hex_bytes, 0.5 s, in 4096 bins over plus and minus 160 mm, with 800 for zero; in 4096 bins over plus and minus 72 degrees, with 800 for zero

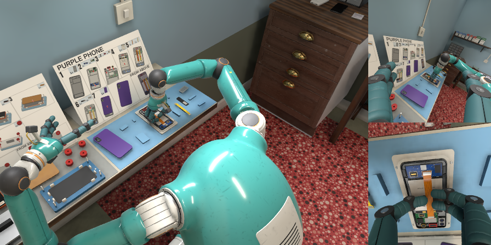R -78 953 943, -3 100 7, -73 3 -68, 5, tips 0 -12 129, 12 10 130, -12 11 131. L -315 677 640, 34 7 94, 90 -31 -30, 126, tips 0 75 145, 12 -74 147, -12 -74 147. Base. Camera 967, 3 72 70, 100 -4 0

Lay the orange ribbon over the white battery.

7FB7FA82E8077E87F1F7C800800800800800800800800800800800800800800800000800800800800800800800800800800800800
